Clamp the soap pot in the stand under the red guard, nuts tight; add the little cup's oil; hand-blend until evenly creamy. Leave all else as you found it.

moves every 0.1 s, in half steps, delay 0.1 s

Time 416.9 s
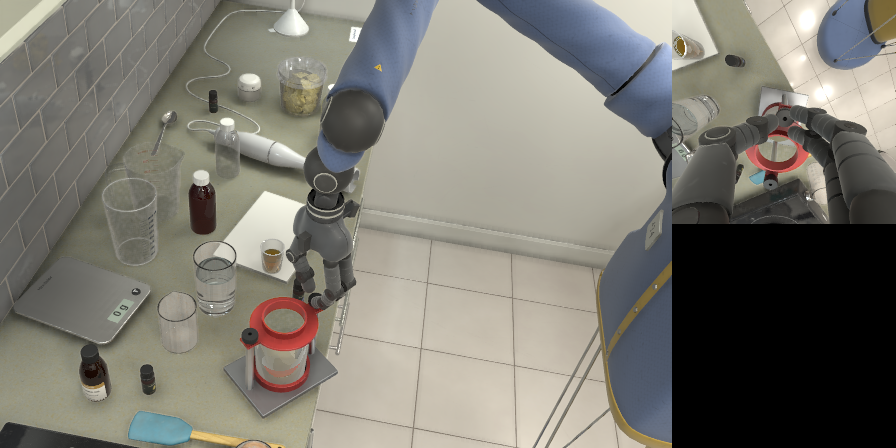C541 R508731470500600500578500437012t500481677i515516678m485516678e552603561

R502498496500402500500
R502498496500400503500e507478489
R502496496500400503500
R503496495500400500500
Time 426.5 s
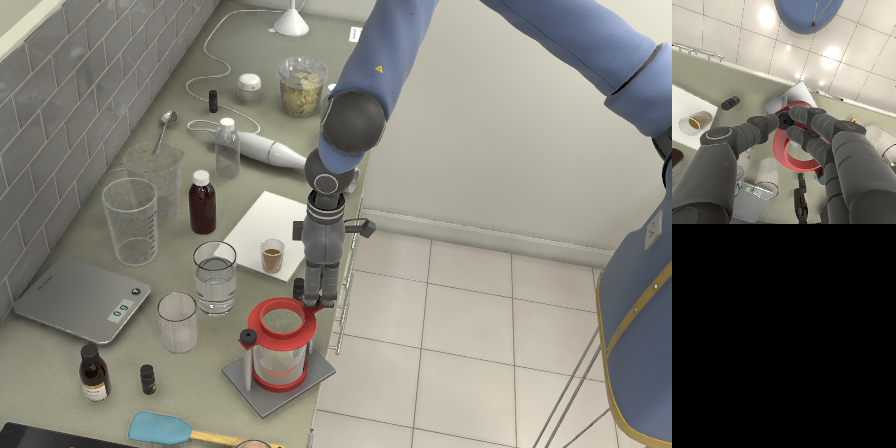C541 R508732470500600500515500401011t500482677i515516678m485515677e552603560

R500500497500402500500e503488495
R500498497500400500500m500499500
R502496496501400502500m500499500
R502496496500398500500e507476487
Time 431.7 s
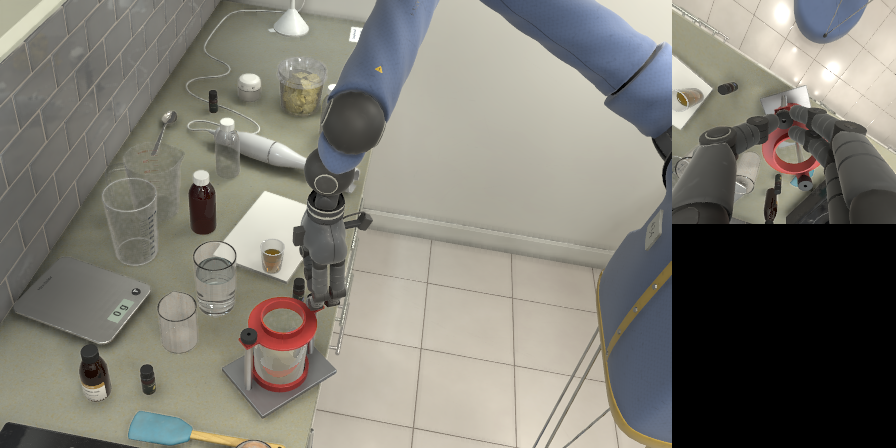C541 R508732470499600500542500409012t500482676i515517678m485517678e552602560

R500498497500398500500
R502498496500400500500
R502498496500400500500e506476485
R502498496500400500500
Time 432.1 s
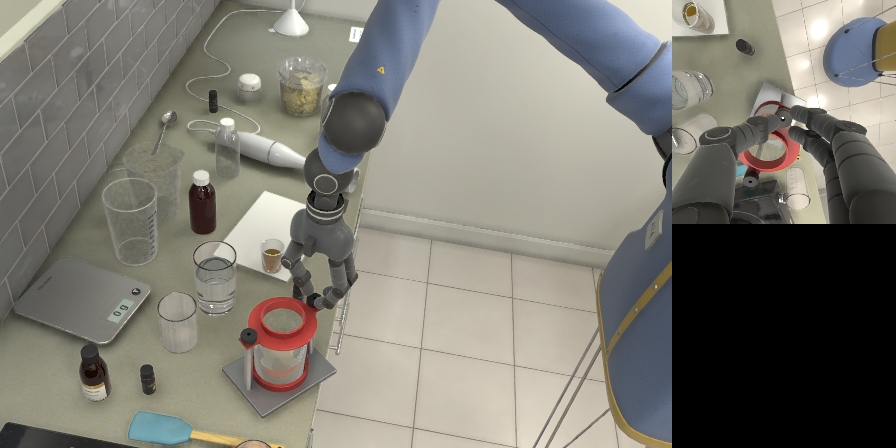C541 R508732470500600500592500461012t500482676i515517678m485516678e553597557

R502496496501400502500e507474484
R502498496500398500500e507476484
R502498496500398500500
R502498496500400500500t500505500i500495500m500495500e508474481
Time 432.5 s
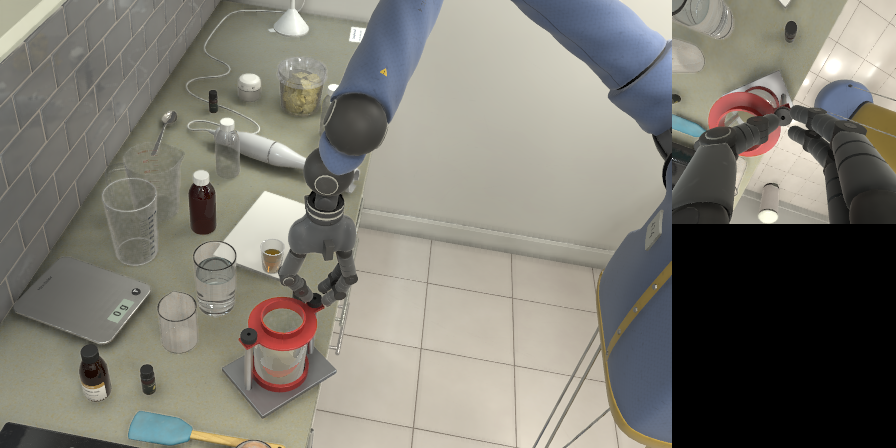C541 R508732469500600500594500533012t500482676i515517678m485516678e555591553

R503498495498400501500
R502496496498400501500i500495500m500495500e510472477
R503496497500400500500t500505500i500499499m500494500
R502498496500406500500t500505500m500495500
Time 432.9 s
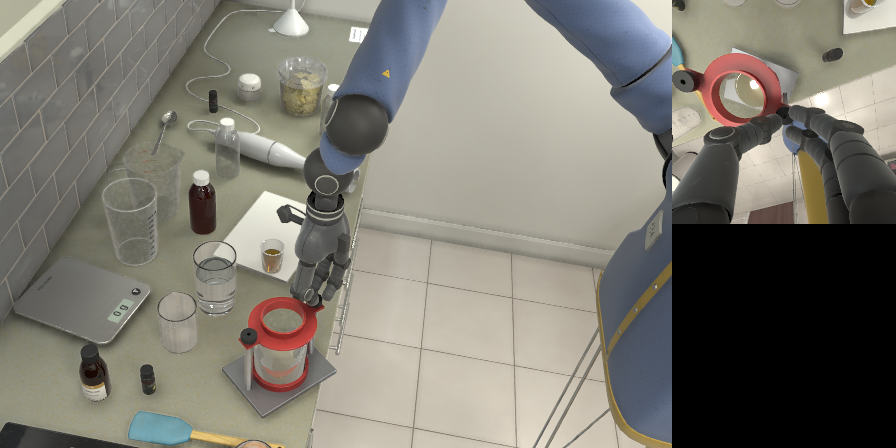C541 R508732469500600499548501588005t500487676i515515679m485512678e557584548

R502504496500440500500m500495500
R502508496500482500500t500501499i500494498m500499499e487526516
R500506497500534500500t500502498i500491498m500497498e482548538
R499506498500576500500t500504497i500489497m500496497
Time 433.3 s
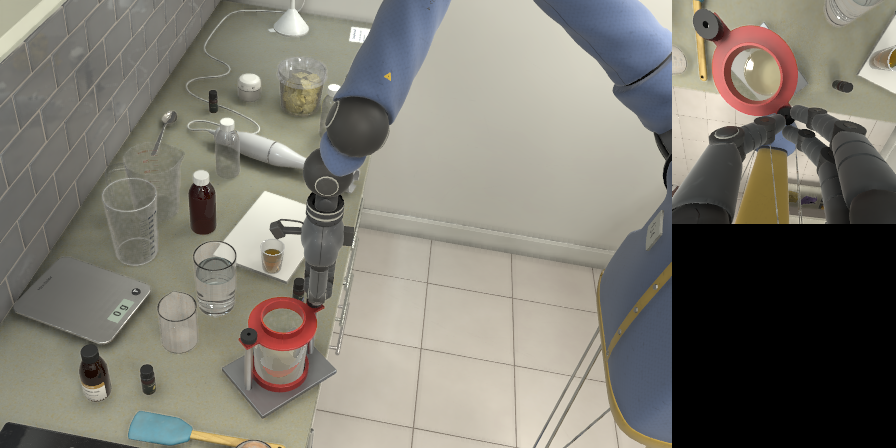C541 R508732469501600500506500600000t500491676i515518679m485509679e558582546

R500506497500598500500
R500506497500602500500
R500506497500604500500e489538527
R500506500500604500500
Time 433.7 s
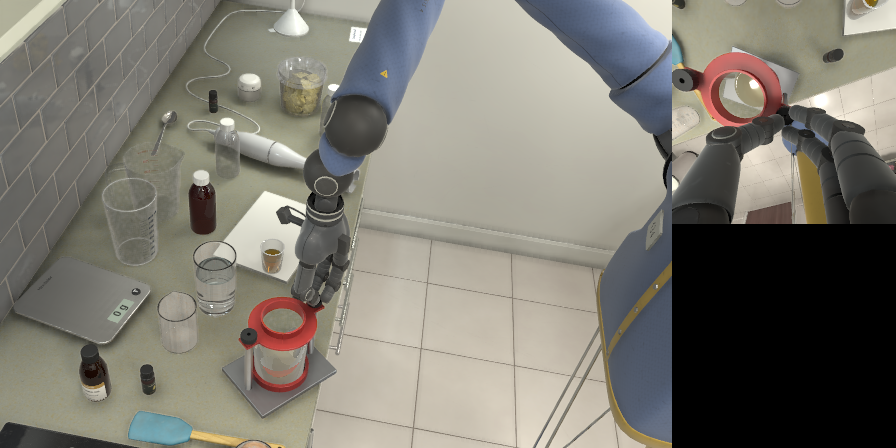C541 R508732469500600499562500578000t500489676i515516679m485508677e555591553

R501506502500604500500
R503506503500604500500e489538524
R503506503500604500500
R505506503500604500500e491532518
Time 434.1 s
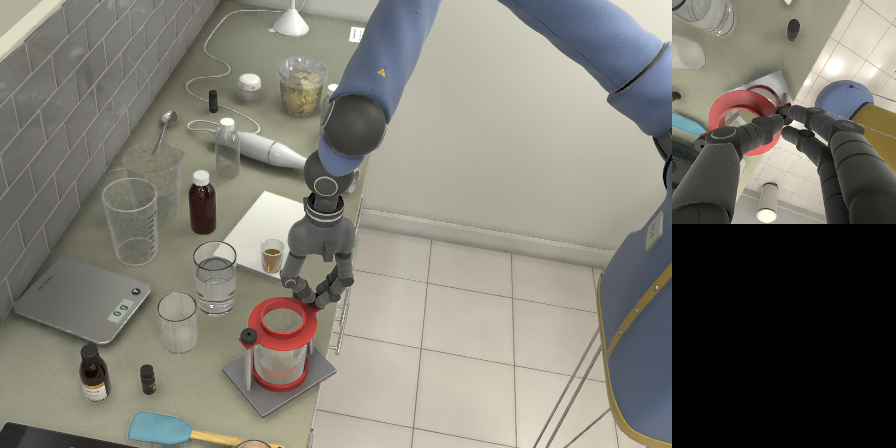C541 R508732469499600499599501516000t500488676i515515678m485507677e553597557

R505506503499604498500
R507506505500604497500
R508506504500602497500e490536516
R508506504502598499500e494516502
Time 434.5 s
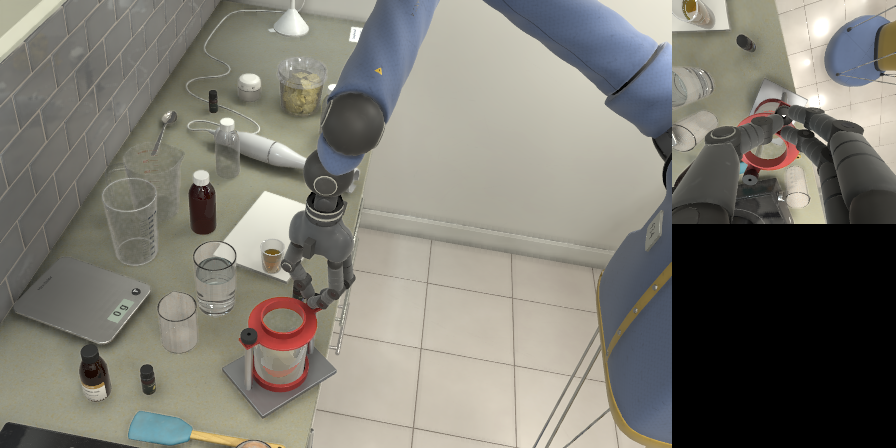C541 R507732469499600499584501446000t500488676i515514678m485507677e552603561

R508506501502594499500e494512499
R511506501500596497500
R508506501500600497500e490532513
R506504501500602500500
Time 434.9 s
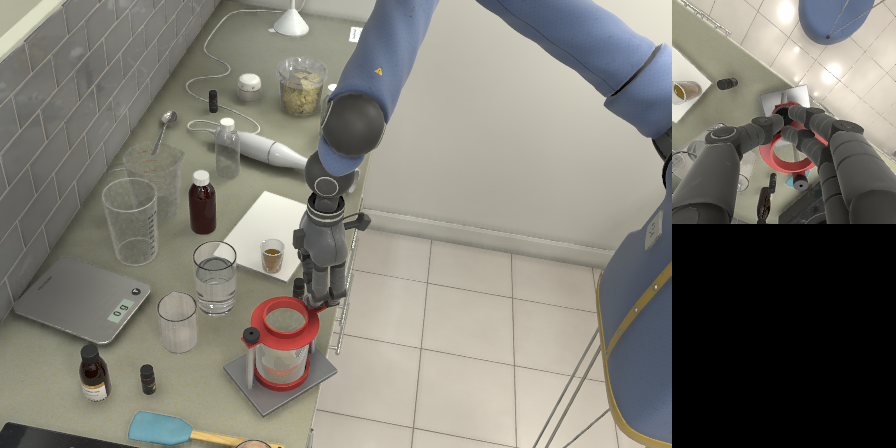C541 R508733470499600500530500405000t500488676i515515679m485507677e551605562

R504504499502604499500e491530508
R506504498500604500500
R505504496500604500500
R506504495500578500500e492528506
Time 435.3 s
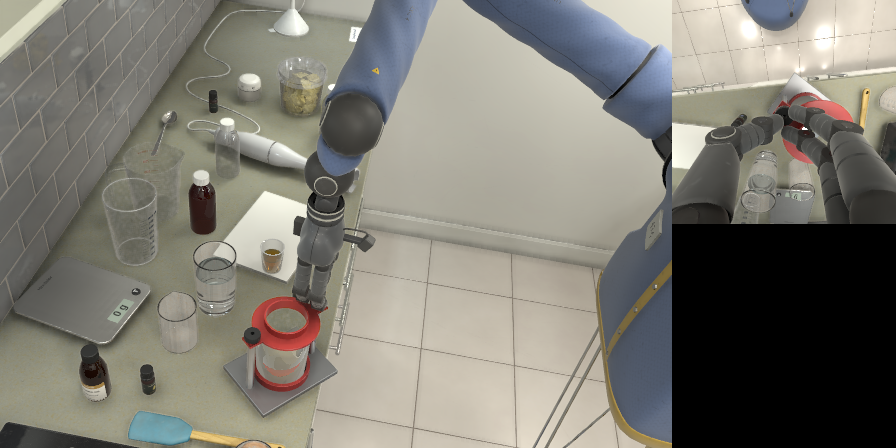C541 R508733470499600501459500409000t500488676i515515679m485507677e550610563

R505504496499538498500e497516505
hold
R502504496500504500500
hold
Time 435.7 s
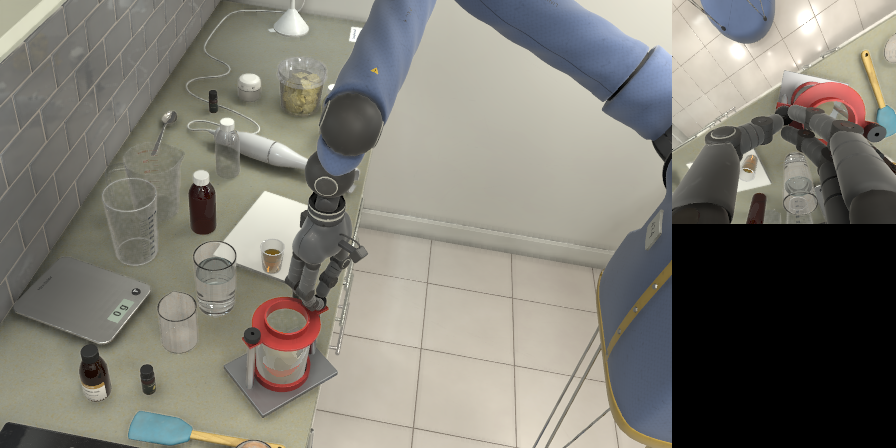C541 R509733470500600500431500428000t500488676i515514679m485507677e549613564

hold
R503502497t500506498i500493498m500499500e500500500
R503496497t500501499i500497498m500504500e505486496
R502494499500476500500t500496500i500501499m500508501e506478495
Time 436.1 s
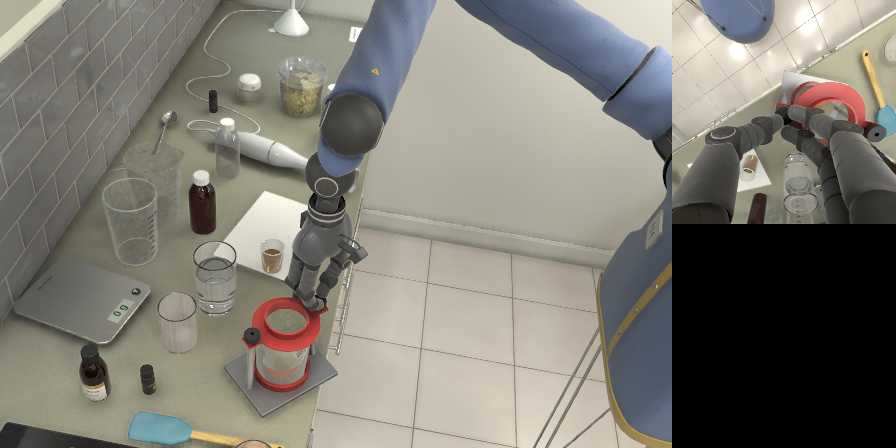C541 R509733470500600501430500428000t500488676i515514679m485507677e549612564

R502494499500436500500t500494500i500502499m500510501
R502494499500408500500t500494501i500502500e507478492
R502498499500400500500m500504501
R502498499500400500500e505478491
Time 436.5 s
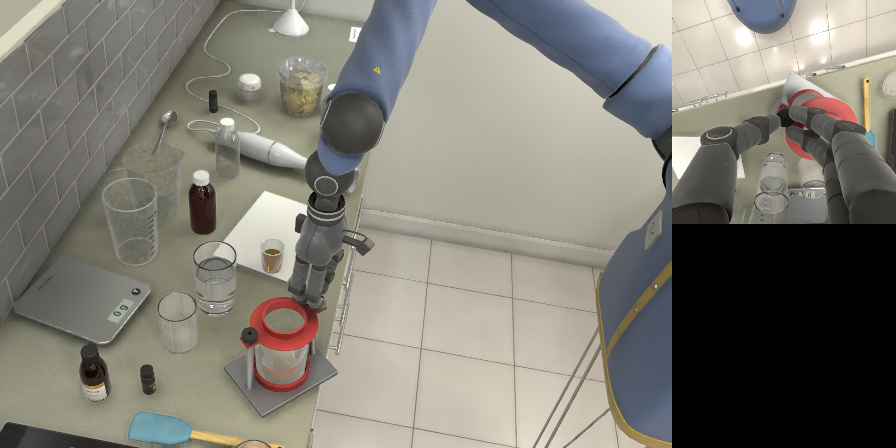C541 R508732470500600500463500407010t500483676i515516678m485515678e551607562

R500496497500400500500
R500498497500398500500e506476488
R500498497501398502500
R500496497501400502500e507476487
